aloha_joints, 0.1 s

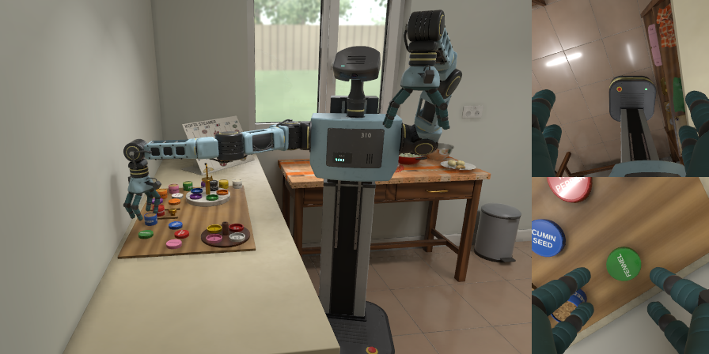R joints 91 35 93 48 87 88 118, 345 -714 99, -1 1 -100, 94 -35 -1, 52, tips 19 -34 131, 19 34 130, -19 34 131, -19 -34 131. L joints 146 2 -139 41 -25 111 -64, 499 114 454, 0 0 -100, 0 -100 0, 112, tips 19 66 131, 19 -66 131, -19 -66 131, -19 66 131. Torso joints 642. Base. Camera 1478 -93 605, -94 -16 -30, -17 99 0
[2.540, 0.033, -2.418, 0.716, -0.436, 1.932, -1.117, 1.00, 0.019, 0.066, 0.131, 0.019, -0.066, 0.131, -0.019, -0.066, 0.131, -0.019, 0.066, 0.131, 1.583, 0.607, 1.619, 0.840, 1.517, 1.541, 2.056, 0.46, 0.019, -0.034, 0.131, 0.019, 0.034, 0.130, -0.019, 0.034, 0.131, -0.019, -0.034, 0.131, 0.642, 0.000, 0.000, 0.000]

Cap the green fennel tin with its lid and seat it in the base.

[2.540, 0.033, -2.418, 0.716, -0.437, 1.933, -1.118, 1.00, 0.019, 0.066, 0.131, 0.019, -0.066, 0.131, -0.019, -0.066, 0.131, -0.019, 0.066, 0.131, 1.547, 0.613, 1.656, 0.827, 1.535, 1.506, 2.072, 0.46, 0.019, -0.034, 0.131, 0.019, 0.034, 0.130, -0.019, 0.034, 0.131, -0.019, -0.034, 0.131, 0.642, 0.000, 0.000, 0.000]
